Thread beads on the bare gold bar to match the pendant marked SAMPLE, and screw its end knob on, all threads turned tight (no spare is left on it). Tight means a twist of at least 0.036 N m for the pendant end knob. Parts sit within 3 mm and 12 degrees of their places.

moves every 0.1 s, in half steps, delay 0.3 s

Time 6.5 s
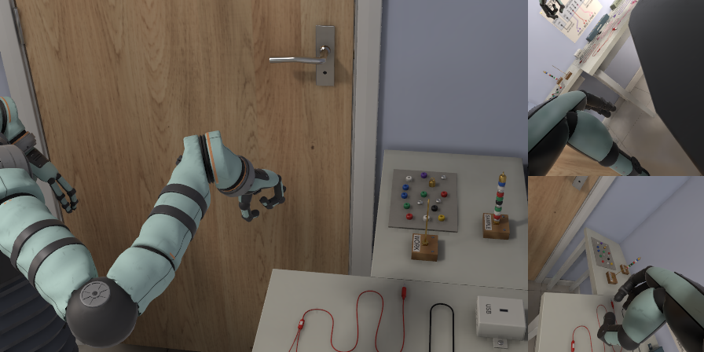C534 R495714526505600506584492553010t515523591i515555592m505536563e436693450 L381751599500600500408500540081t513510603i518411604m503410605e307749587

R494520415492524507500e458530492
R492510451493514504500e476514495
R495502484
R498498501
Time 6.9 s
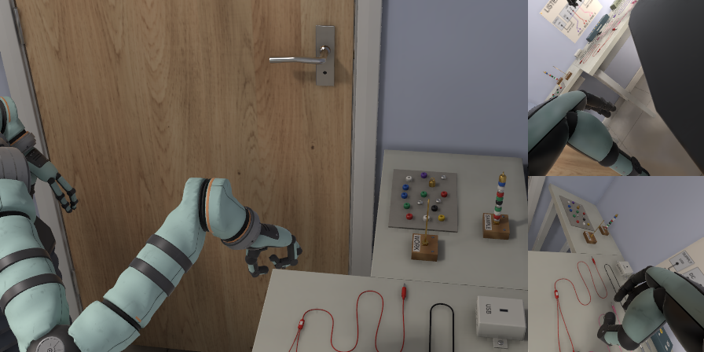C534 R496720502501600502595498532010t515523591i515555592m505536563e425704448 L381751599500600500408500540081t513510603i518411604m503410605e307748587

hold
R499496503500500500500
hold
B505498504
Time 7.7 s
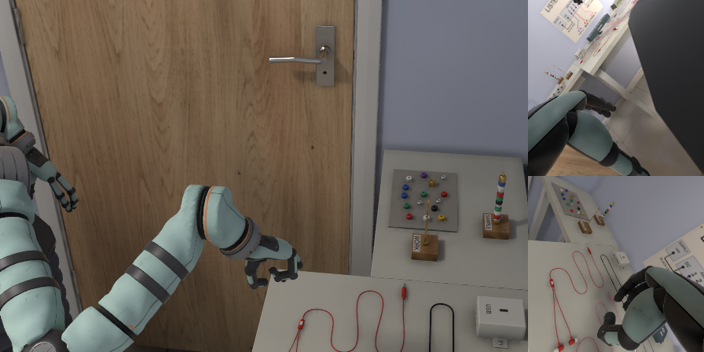C534 R497720499500600500596499529010t515523591i515555592m505536563e423706448 L381751600500600500408500539081t513510603i518411604m503410605e308748587

L503500505 B552481545
B556479549
B559479551
B559479552
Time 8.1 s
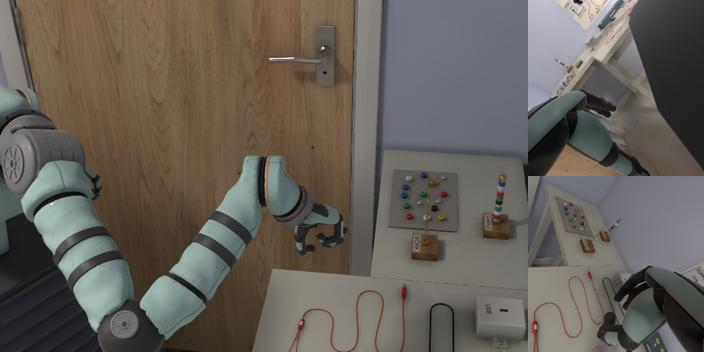C534 R523721527500600500591500541010t515523591i515555592m505536563e456706468 L396751613500600500404500527081t513510603i518411604m503410605e324748591

B558479551
B554480547
B548483541
B540485534
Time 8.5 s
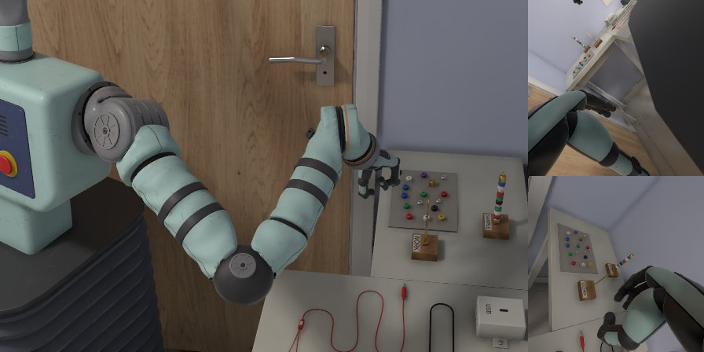C534 R549721567500600500584500555010t515523591i515555592m505536563e493706497 L410751631500600500401500512081t513510603i518411604m503410605e342748598

B530488527
B520492518
B509497508
hold
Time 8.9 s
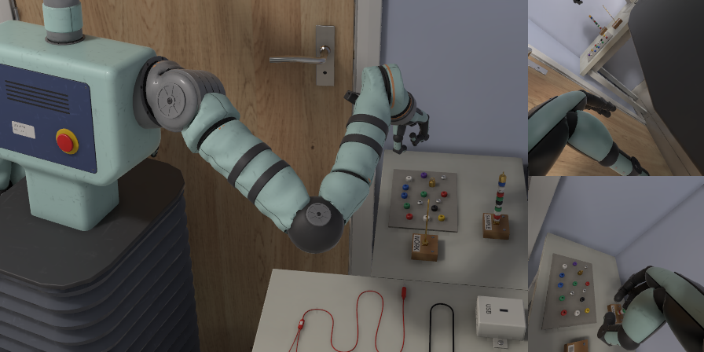C534 R564722597500600500577501564010t515523591i515555592m505536563e515706521 L419751646500600500400500501081t513510603i518411604m503410605e354748604

hold
hold
hold
hold
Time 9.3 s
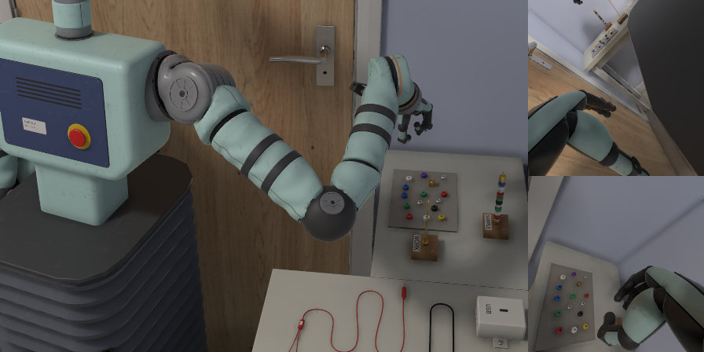C534 R565721600500600500576500565010t515523591i515555592m505536563e517706524 L419751647500600500400500499081t513510603i518411604m503410605e356748605

hold
hold
hold
R512514521500490500500
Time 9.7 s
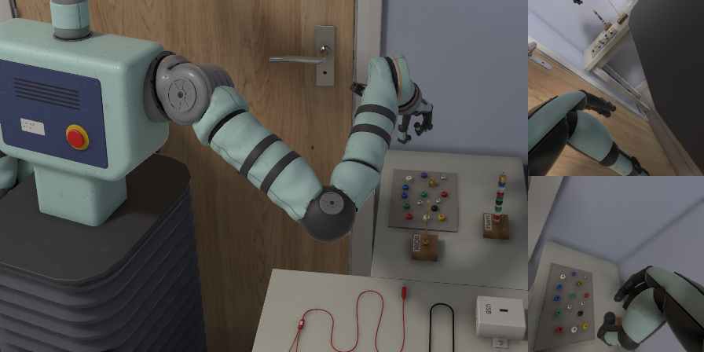C534 R565721601500600500576500565010t515523591i515555592m505536563e518706524 L419751647500600500400500500081t513510603i518411604m503410605e356748606

R530536543500478500500
R542544559500474500500
R549546571501476497500e527528570
R551548575501476497500e526530580
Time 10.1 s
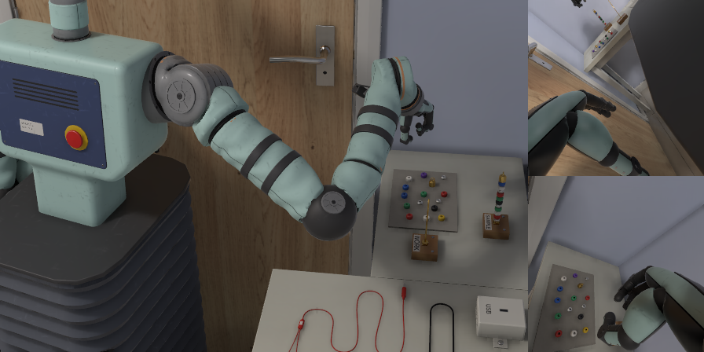C534 R568725605499600500570500571010t515523591i515555592m505536563e520708529 L419751647500600500400500500081t513510603i518411604m503410605e356748606

R549550571502474499500e523526582
R544556567502474499500e515522581
R541564562501474497500e511522582
R537572555501476497500
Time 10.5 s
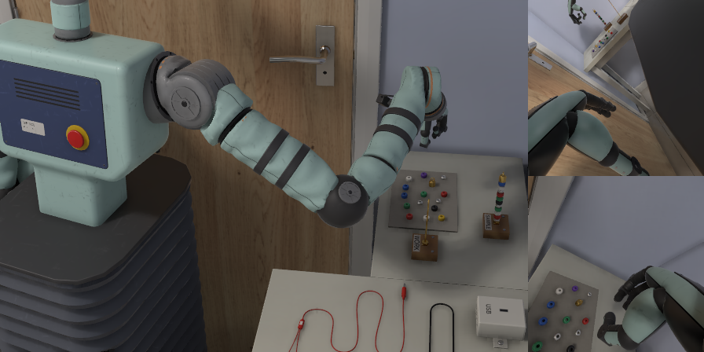C534 R580737621499600500555501583010t515523591i515555592m505536563e526714545 L419751647500600500400500499081t513510603i518411604m503410605e356749606

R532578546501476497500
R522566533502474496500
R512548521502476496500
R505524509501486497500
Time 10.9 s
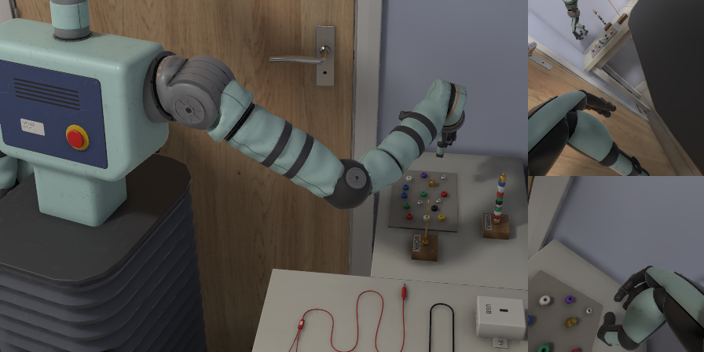C534 R588754633499600499538501592010t515523591i515555592m505536563e528717563 L419751647500600500400500500081t513510603i518411604m503410605e356748606

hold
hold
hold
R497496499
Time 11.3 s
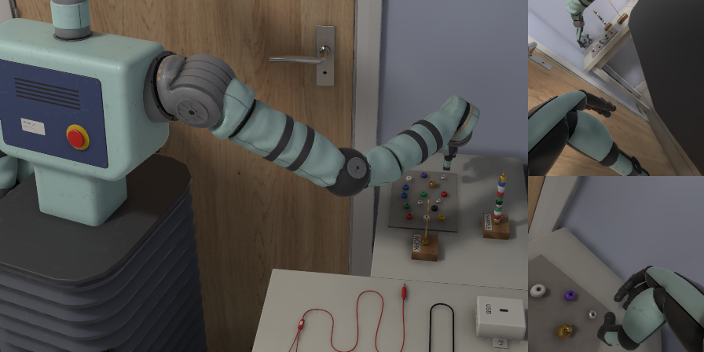C534 R591761636500600500527500596010t515523591i515555592m505536563e528718570 L419751647500600500400500500081t513510603i518411604m503410605e356748606

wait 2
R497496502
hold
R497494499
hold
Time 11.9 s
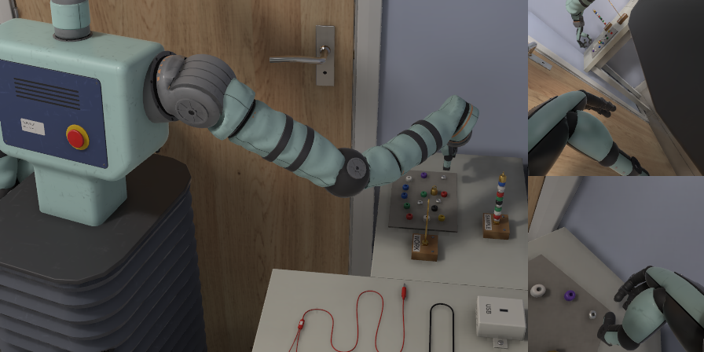C534 R590761636500600500528500596010t515523591i515555592m505536563e528718570 L419751647500600500400500500081t513510603i518411604m503410605e356748606

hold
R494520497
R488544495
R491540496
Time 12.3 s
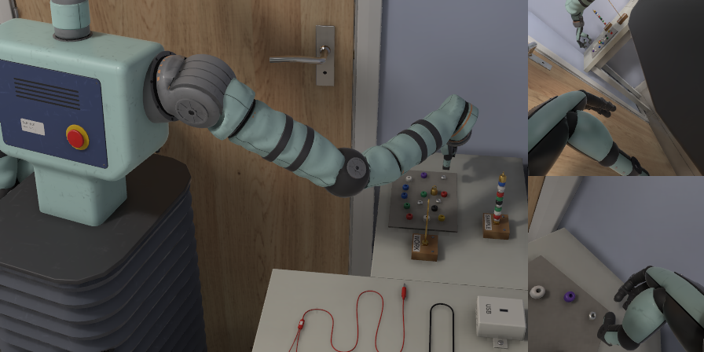C534 R590761636500600500528500596010t515523591i515555592m505536563e528718570 L419751647500600500400500500081t513510603i518411604m503410605e356748606

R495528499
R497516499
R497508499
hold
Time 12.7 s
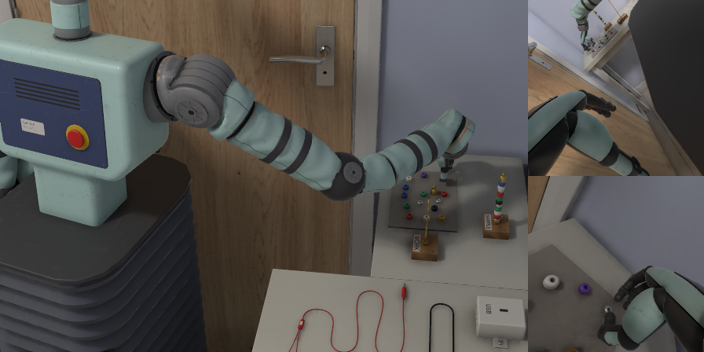C534 R589770636500600500528500596010t515523591i515555592m505536563e526721571 L419751647500600500400500500081t513510603i518411604m503410605e356748606

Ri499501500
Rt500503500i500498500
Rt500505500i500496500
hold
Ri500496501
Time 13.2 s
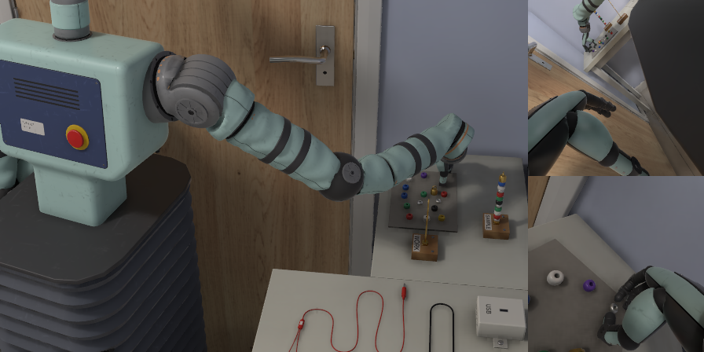C534 R589771636500600500528500596009t515524590i515555591m505536563e526721571 L419751647500600500400500500081t513510603i518411604m503410605e356748606

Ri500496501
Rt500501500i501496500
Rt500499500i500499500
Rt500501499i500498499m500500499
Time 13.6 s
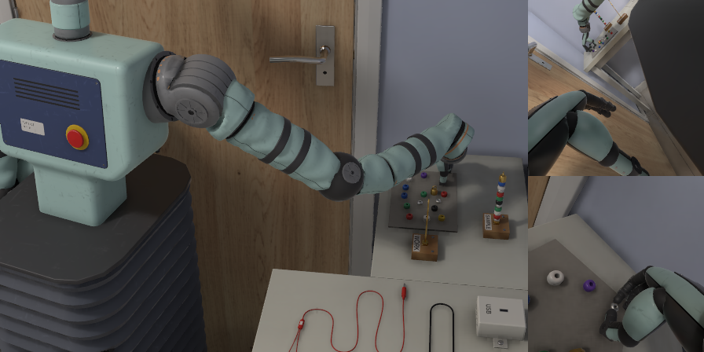C534 R589771636500600500528500596003t515528591i515550592m505536563e526721571 L419751647500600500400500500081t513510603i518411604m503410605e356748606

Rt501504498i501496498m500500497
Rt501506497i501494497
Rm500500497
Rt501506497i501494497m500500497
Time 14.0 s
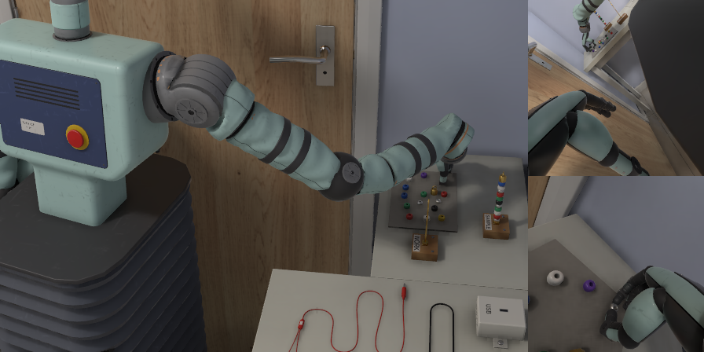C534 R589771636500600500528500596002t515528590i515549591m505536561e526721571 L419751647500600500400500500081t513510603i518411604m503410605e356748606

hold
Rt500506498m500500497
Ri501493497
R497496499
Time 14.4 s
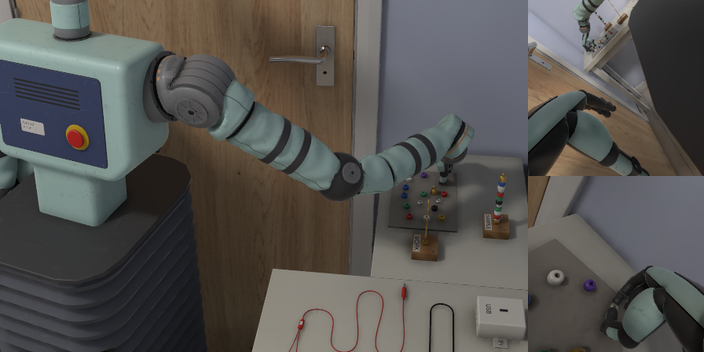C534 R589771636500600500528500596001t515529589i516548591m505536558e526721571 L419751647500600500400500500081t513510603i518411604m503410605e356748606

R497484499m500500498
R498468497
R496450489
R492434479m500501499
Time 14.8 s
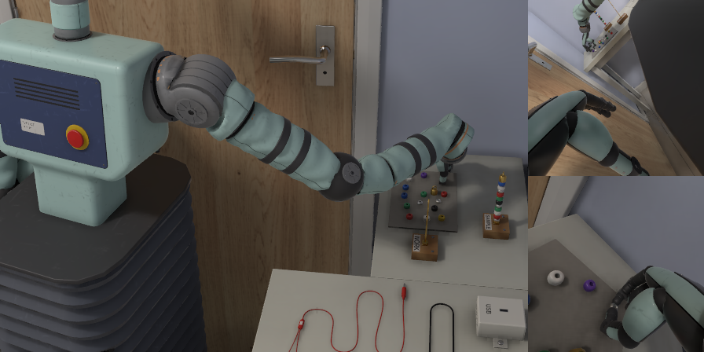C534 R589771636500600500528500596000t515529590i515548591m505536556e526721571 L419751647500600500400500500081t513510603i518411604m503410605e356748606

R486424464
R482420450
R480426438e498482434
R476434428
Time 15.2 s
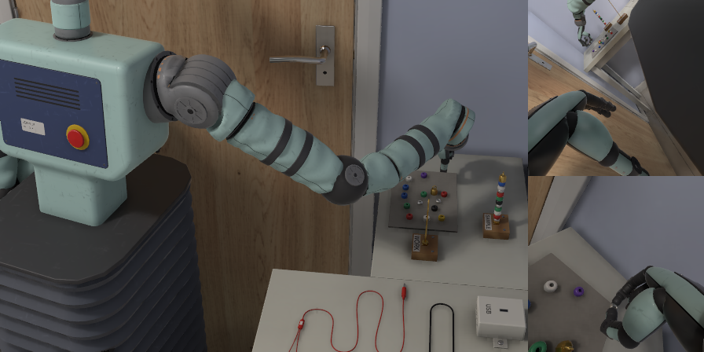C534 R588757631501600500528500596001t515529590i515548591m505537554e527718562 L419751647500600500400500500081t513510603i518411604m503410605e356748606

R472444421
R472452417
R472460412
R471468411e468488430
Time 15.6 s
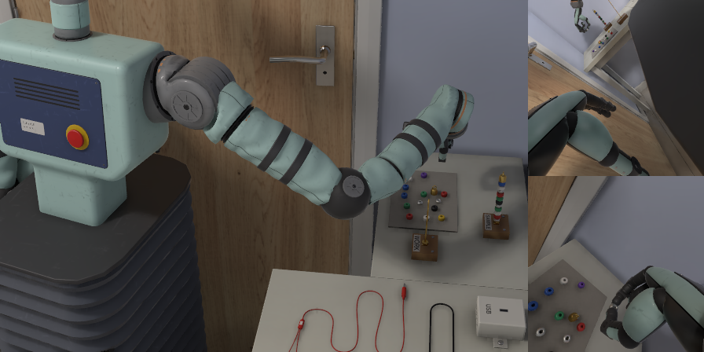C534 R583743616501600500528499596001t515529590i515547591m505537553e525714545 L419751647500600500400500500081t513510603i518411604m503410605e356748606

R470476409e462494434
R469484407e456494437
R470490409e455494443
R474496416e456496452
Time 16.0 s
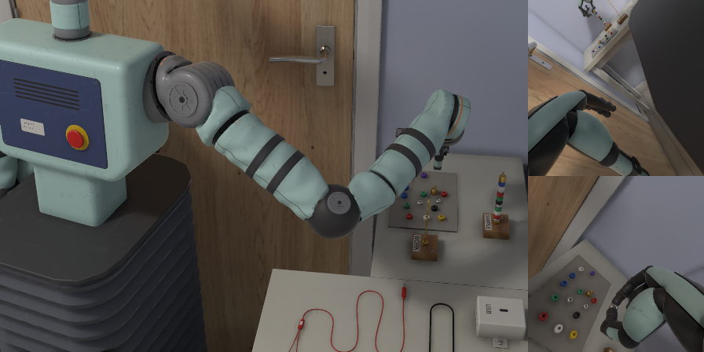C534 R577736597501600501528499596001t515529590i515547591m505537553e518711529 L419751647500600500400500500081t513510603i518411604m503410605e356749606

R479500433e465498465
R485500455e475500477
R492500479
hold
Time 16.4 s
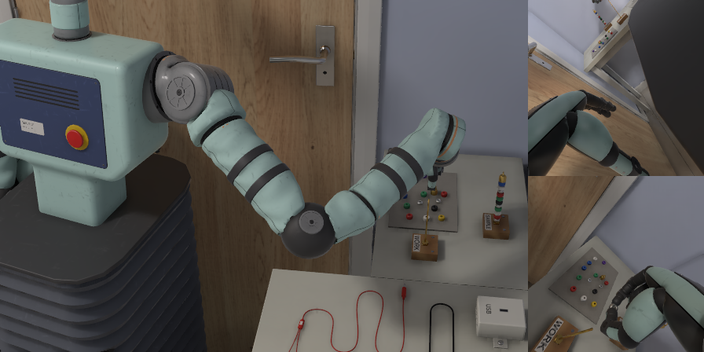C534 R571735580501600501528499596001t515529590i515547591m505537553e510711520 L419751647500600500400500500081t513510603i518411604m503410605e356748606

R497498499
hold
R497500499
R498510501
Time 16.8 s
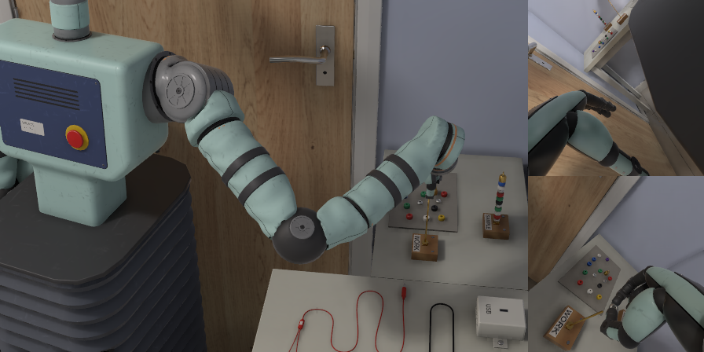C534 R570736576500600500528500596001t515529590i515547591m505537553e506711516 L419751647500600500400500500081t513510603i518411604m503410605e356748606

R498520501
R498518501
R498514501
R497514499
